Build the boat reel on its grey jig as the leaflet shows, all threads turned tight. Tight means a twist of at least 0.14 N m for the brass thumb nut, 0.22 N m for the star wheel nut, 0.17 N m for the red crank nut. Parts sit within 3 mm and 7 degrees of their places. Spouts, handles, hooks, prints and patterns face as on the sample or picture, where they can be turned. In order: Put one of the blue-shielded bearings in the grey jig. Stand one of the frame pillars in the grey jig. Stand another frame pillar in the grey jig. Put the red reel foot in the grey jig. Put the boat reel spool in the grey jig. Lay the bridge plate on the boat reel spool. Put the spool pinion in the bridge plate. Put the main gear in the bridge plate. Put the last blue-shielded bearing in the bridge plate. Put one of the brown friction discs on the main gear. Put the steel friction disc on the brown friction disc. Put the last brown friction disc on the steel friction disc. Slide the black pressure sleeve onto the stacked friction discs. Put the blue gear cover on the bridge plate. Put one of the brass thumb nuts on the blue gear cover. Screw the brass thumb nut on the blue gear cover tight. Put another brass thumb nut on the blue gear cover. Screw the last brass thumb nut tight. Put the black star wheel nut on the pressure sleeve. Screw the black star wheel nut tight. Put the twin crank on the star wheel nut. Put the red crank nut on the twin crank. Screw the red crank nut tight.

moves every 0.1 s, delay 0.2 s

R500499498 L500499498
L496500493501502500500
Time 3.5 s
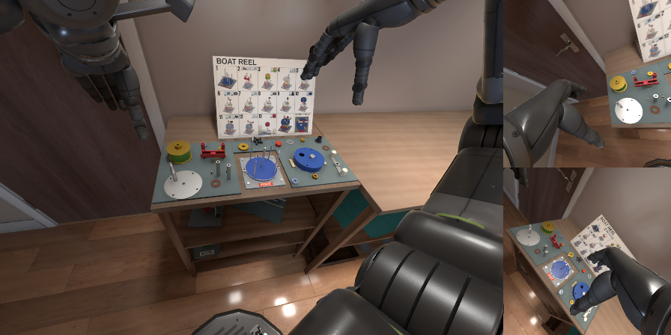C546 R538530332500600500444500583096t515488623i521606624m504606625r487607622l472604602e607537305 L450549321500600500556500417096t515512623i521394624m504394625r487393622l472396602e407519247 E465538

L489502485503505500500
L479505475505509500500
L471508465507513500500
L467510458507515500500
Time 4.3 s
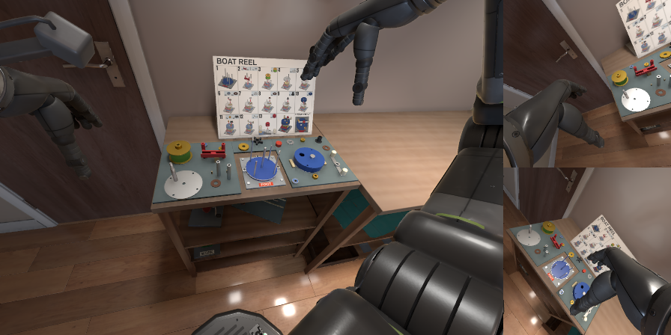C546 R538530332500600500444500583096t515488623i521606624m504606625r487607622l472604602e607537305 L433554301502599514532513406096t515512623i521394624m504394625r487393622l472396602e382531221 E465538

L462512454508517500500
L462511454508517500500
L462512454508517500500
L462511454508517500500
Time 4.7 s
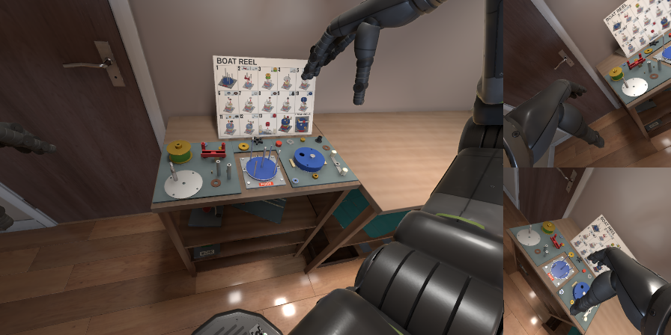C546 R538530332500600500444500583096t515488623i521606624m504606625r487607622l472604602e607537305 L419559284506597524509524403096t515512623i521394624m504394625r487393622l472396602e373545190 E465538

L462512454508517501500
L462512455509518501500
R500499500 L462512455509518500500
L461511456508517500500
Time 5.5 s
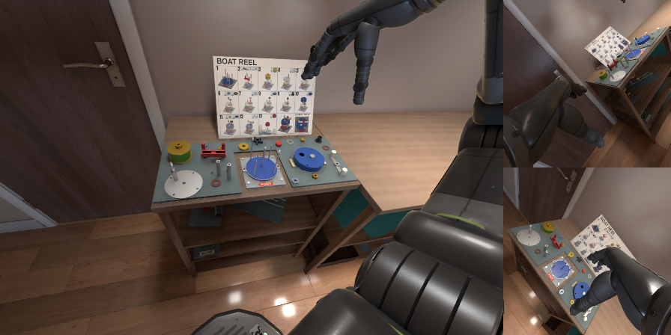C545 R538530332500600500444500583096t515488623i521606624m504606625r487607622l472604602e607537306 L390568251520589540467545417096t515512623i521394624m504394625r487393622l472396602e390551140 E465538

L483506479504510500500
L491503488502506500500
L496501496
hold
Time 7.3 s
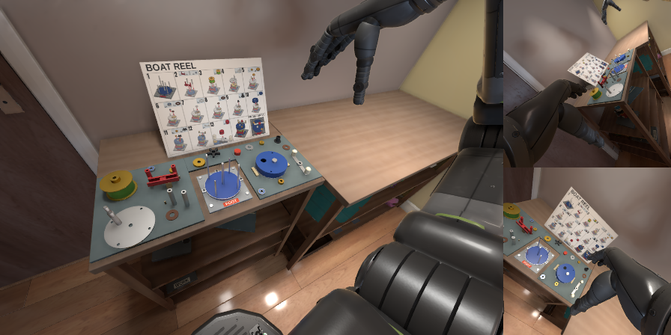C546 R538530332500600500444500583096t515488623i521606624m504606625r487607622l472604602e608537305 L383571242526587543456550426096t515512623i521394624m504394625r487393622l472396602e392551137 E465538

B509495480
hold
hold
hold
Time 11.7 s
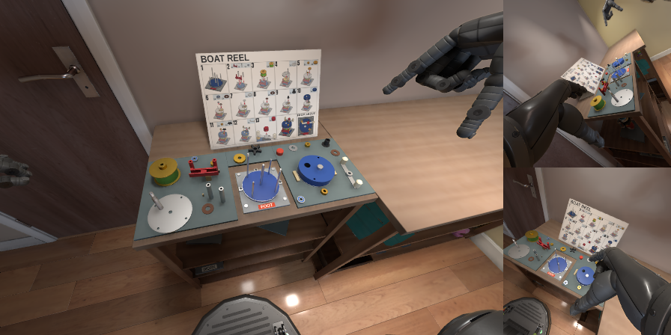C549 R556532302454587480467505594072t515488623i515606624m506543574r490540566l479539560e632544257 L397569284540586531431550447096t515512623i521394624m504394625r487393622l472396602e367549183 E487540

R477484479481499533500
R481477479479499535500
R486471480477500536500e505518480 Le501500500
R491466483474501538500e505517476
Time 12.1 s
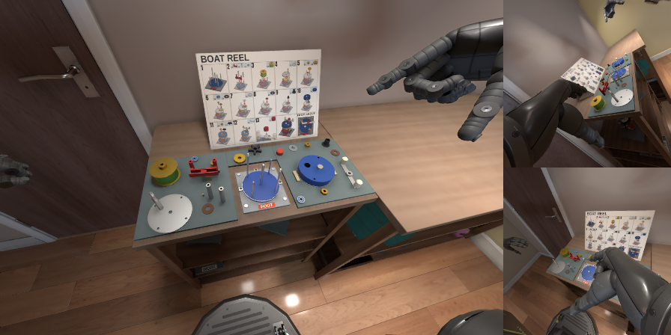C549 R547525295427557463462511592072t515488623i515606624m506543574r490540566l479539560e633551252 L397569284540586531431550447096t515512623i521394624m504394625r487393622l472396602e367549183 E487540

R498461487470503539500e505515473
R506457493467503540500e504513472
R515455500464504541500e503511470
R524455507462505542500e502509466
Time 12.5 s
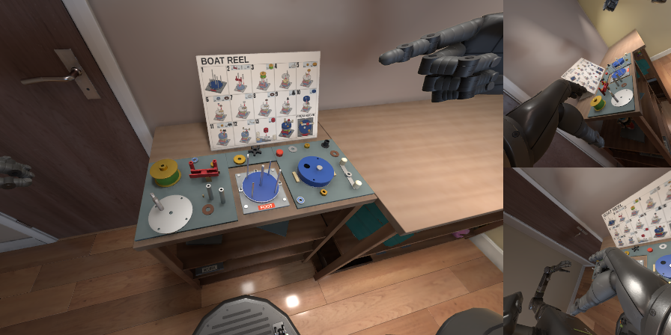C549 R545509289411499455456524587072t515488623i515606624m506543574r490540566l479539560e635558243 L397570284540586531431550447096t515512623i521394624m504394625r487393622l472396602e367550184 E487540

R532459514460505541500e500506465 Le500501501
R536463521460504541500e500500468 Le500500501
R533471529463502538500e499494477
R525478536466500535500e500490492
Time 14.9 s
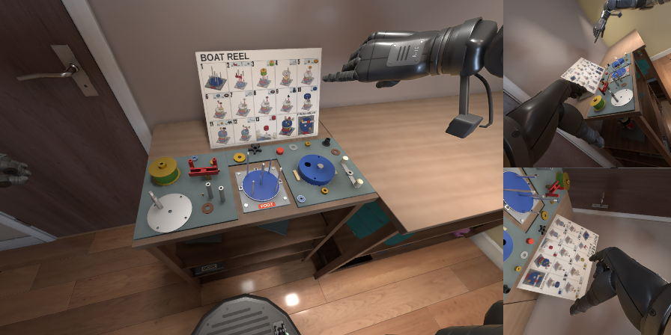C549 R554547345508570571402492519072t515488623i515606624m506543574r490540566l479539560e628551267 L397569283540586531431550447096t515512623i521394624m504394625r487393622l472396602e367549183 E487540

R491518492475516512500e491504517
R491516492477515510500e490506518
R492515492479515509500e491508516
R493514493481514508500
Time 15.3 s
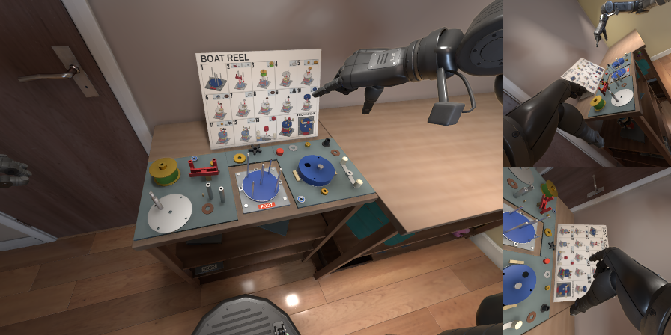C549 R551554342507589546409487539072t515488623i515606624m506543574r490540566l479539560e625552274 L397569284540586531431550447096t515512623i521394624m504394625r487393622l472396602e367549183 E487540

R493511493482514507500
R494510493484513506500
R495508493486512505500e493505510
R496507494488511504500e493507510
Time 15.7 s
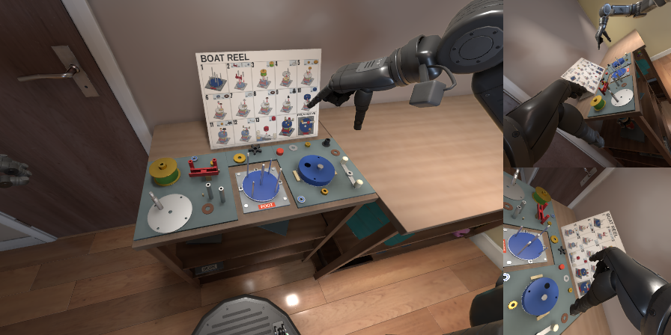C549 R548559338504597522419490558072t515488623i515606624m506543574r490540566l479539560e622554278 L397569284540587531431550447096t515512623i521394624m504394625r487393622l472396602e367549183 E487540

R496506496489510503500
R497505496491509502500
R497504497492507502500
R498503497494505502500
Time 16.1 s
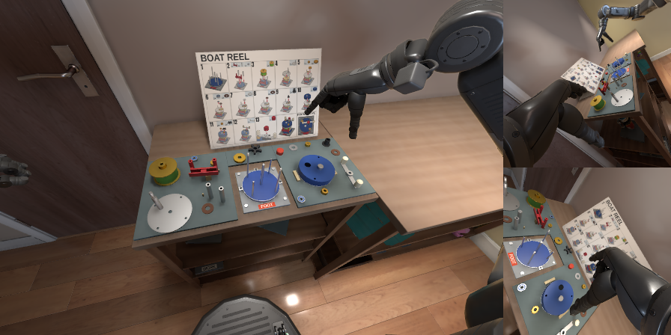C549 R546562335502600507429497570072t515488623i515606624m506543574r490540566l479539560e620555282 L397569283540587531431550447096t515512623i521394624m504394625r487393622l472396602e367549183 E487540

R499502498496504501500
R500501498
R500500499499501500500
hold
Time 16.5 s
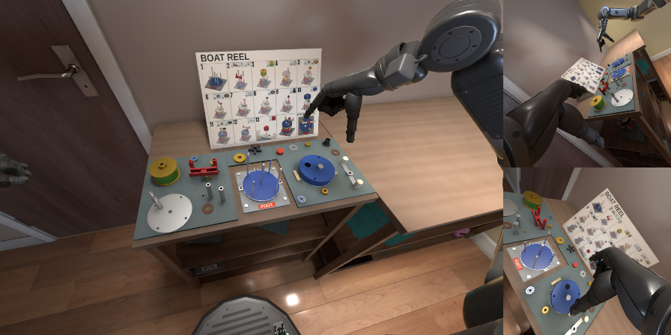C549 R545563334500600501433500574072t515488623i515606624m506543574r490540566l479539560e619555283 L397569283540586531431550447096t515512623i521394624m504394625r487393622l472396602e367549183 E487540

hold
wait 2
R501498499
hold
hold
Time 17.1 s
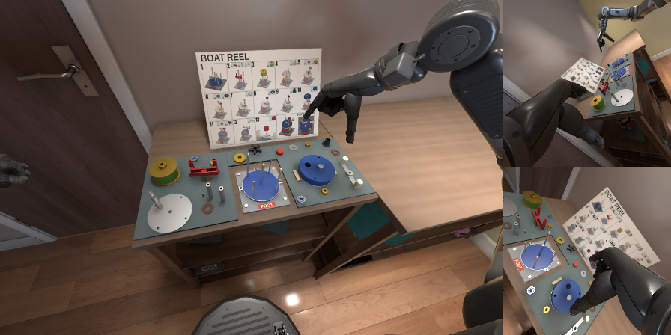C549 R545563334500600500433500574072t515488623i515606624m506543574r490540566l479539560e619555283 L397569283540586531431550447096t515512623i521394624m504394625r487393622l472396602e367549183 E487540

hold
R499505495500499500500t500504501i500497501
R497512489501498499500t500509502i500491502
R495526482502496499500t500511501i500489501
R494537479502494498500t500512500i500488499
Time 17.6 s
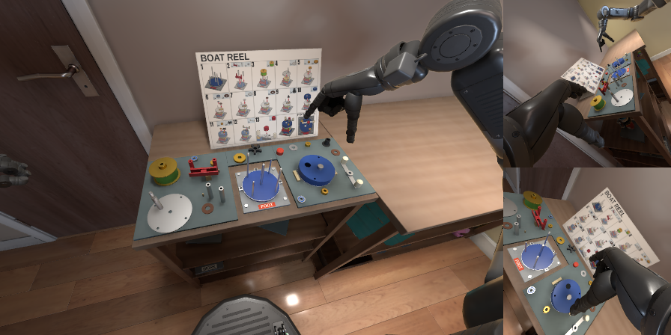C549 R545564333500600500432500574068t515490624i515604624m506543574r490540566l479539560e620556281 L397569283540586531431550447096t515512623i521394624m504394625r487393622l472396602e367549183 E487540

R493547477502493498500t500510496i500489493
R492550477502493498500t500510490i500488485
R493553477503493498500t501512483i501489484
R493553477503492498500t501509486i501490490
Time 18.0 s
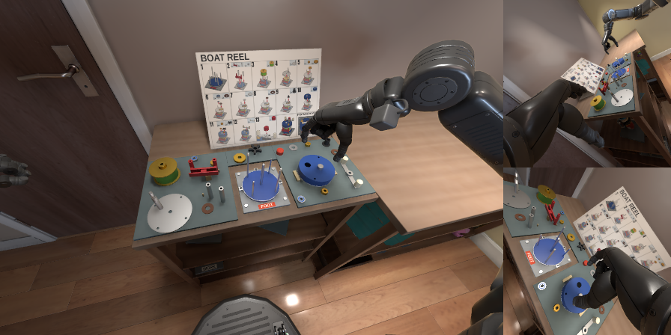C549 R542579326503600503427500568044t515506623i515586621m506543574r490540566l479539560e625558274 L397569283540586531431550447096t515512623i521394624m504394625r487393622l472396602e367549183 E487540

R494548480503493498500t500511491i501490496
R495543483502494499500t499503499i500500499
R497533489501496499500t500505499i501496499m500500499r500500498l500500499
R499523494501497499500i500497500m501500500r500501500l501500500
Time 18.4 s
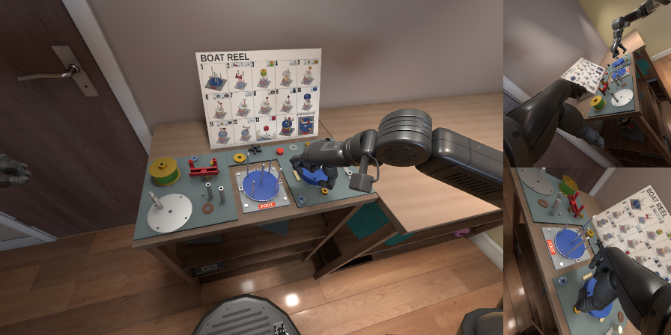C549 R540599317505600507421500561024t516519607i517572608m506543574r490540566l479539560e628560268 L397569283540586531431550447096t515512623i521394624m504394625r487393622l472396602e367549183 E487540

R500512499t501503499m500500501
R500505500t501502500m500500501r500500501
Rt500500499i500499500
Rt500504499i501495499m500500498r500500498l500500498
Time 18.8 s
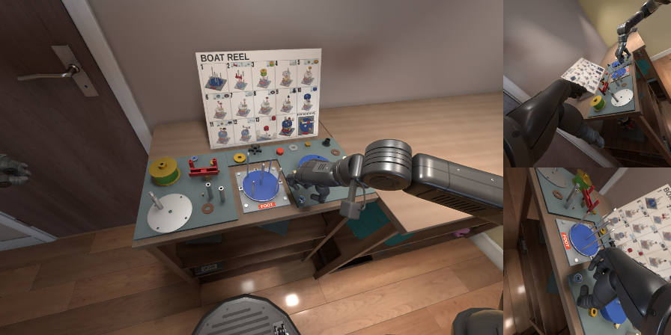C549 R539607315506599509419500558019t517522606i517570607m506543575r490541566l479539560e628561267 L397569283540586531431550447096t515512623i521394624m504394625r487393622l472396602e367549183 E487540

Rt500499500i500499500m500500499r499500500l499500500
Rt500503500i500497499m500500499r500500499l500500499
Rt500500501i499503501m500500501r500500501l500500501
hold
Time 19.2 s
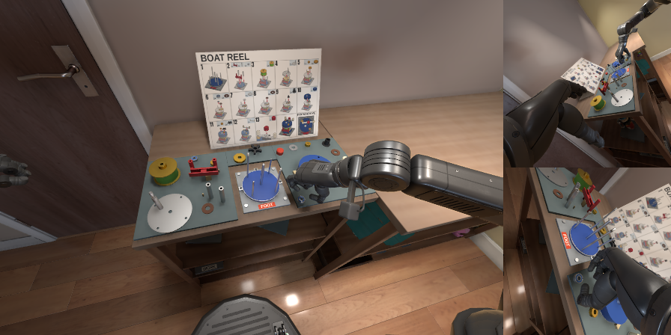C549 R539607315506599509419500558015t517525606i517567607m506543573r490540565l479539559e628561267 L397569283540586531431550447096t515512623i521394624m504394625r487393622l472396602e367549183 E487540

Rt500499500
Ri500501500
hold
R500501499
R499503498
R499504497
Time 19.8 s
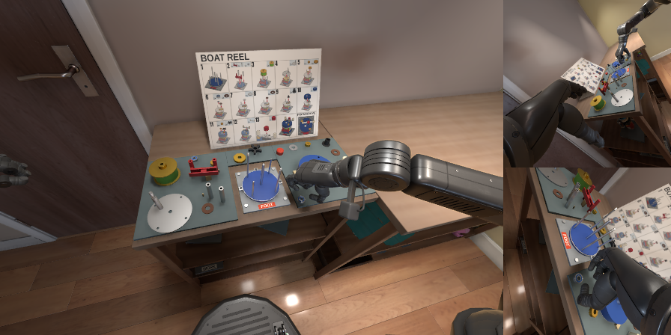C549 R539608315506599509419500558017t517524606i517570608m506543574r490540566l479539560e628561267 L397569283540586531431550447096t515512623i521394624m504394625r487393622l472396602e367549183 E487540

R499505497
R500505497
R500505498
R500505499
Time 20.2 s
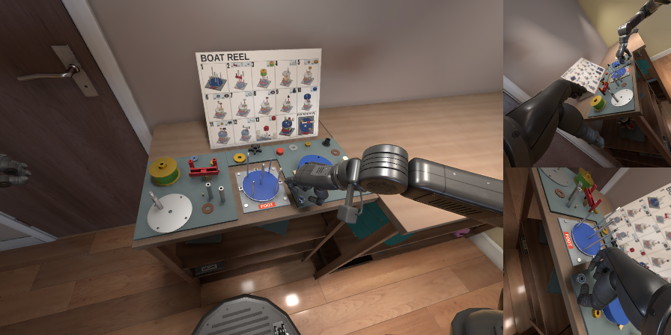C549 R539609314506599509419500558017t517524606i517570608m506543574r490540566l479539560e628562267 L397569283540586531431550447096t515512623i521394624m504394625r487393622l472396602e367549183 E487540

R500505500
R500505500
R501505500
R500506500
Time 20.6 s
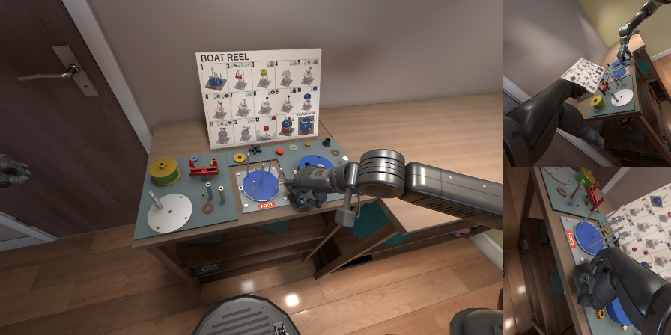C549 R538612314506599509419500558017t517524606i517570608m506543574r490540566l479539560e628562267 L397569283540586531431550447096t515512623i521394624m504394625r487393622l472396602e367549183 E487540

R500505500
R500505500
R501505500
R501506500
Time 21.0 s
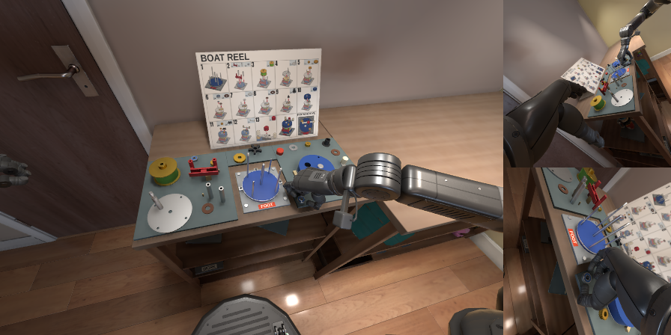C549 R538614314506599509419500558017t517524606i517570608m506543574r490540566l479539560e628563267 L397569283540586531431550447096t515512623i521394624m504394625r487393622l472396602e367549183 E487540

R500499500
hold
R501499500
R501500500
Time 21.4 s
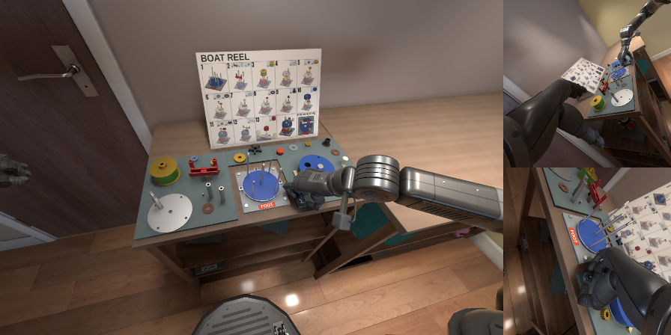C549 R538614314506599509419500558017t517524606i517570608m506543574r490540566l479539560e628563267 L397569283540586531431550447096t515512623i521394624m504394625r487393622l472396602e367549183 E487540

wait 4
Ri500499500
R500500500t501505500i501495500
hold
Ri501495500
R501500500i500495500
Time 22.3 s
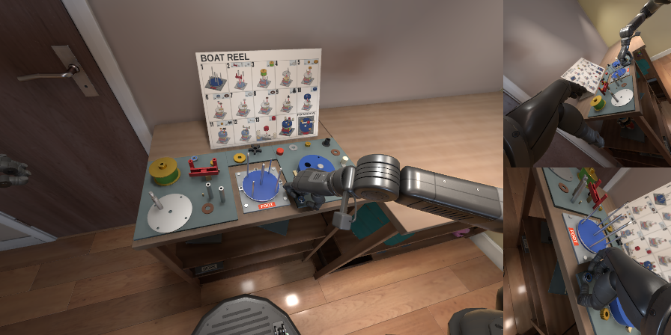C549 R538614314506599509419500558014t517527606i518567608m506543574r490540566l479539560e628563267 L397569283540586531431550447096t515512623i521394624m504394625r487393622l472396602e367549183 E487540

Rt500501500i500495500
Rt500502500i500495500
Rt500500499i500499499
R501501500t500502498i501497498m500500498r500500498l500500498
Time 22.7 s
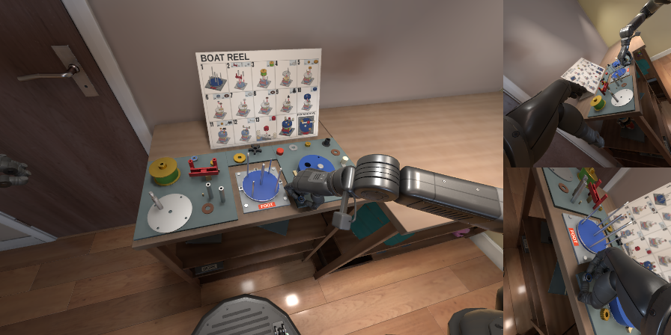C549 R538614314506599509419500558009t518529606i518562608m506543574r490540566l479539560e628563267 L397569283540586531431550447096t515512623i521394624m504394625r487393622l472396602e367549183 E487540

Rt500505498i501495497m500500497r500500497l501500497
Rm500500497r500500497
Rt500505499i501493498m500500497r500500497l501501497
Rt500505498m500500497r500500497
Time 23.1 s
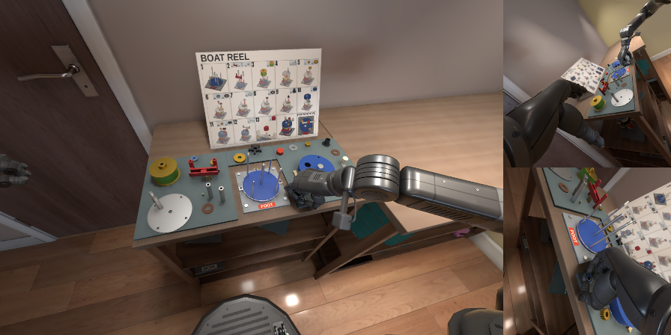C549 R538614314506599509419500558008t518530606i518563607m506543571r490540563l479539557e628563267 L397569283540586531431550447096t515512623i521394624m504394625r487393622l472396602e367549183 E487540

Rm500500497r500500497l500500498
Ri501493497m500500497r500500497l500500498
hold
Rm500500497r500501497l500501498
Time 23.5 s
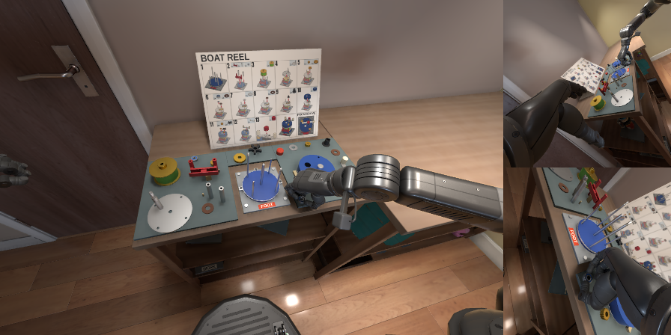C549 R538614314506599509419500558008t518530606i518562608m506543568r490540560l479540554e628563267 L397569283540586531431550447096t515512623i521394624m504394625r487393622l472396602e367549183 E487540

hold
R501499500m500500497l500501498
R501493500m500501498r499501499
R501485500500498500500
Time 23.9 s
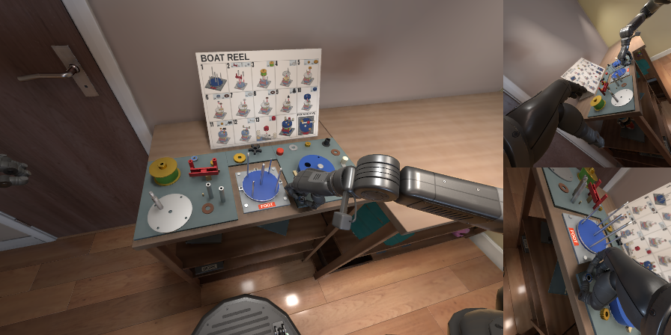C549 R538614314506599509419500558008t518530606i518563608m506544565r490541557l479541552e628563266 L397569283540586531431550447096t515512623i521394624m504394625r487393622l472396602e367549183 E487540

R501472500500495501500
R501461500500491501500m500501499r500502499l500501499
R501450501500488500500
R498443502500486500500
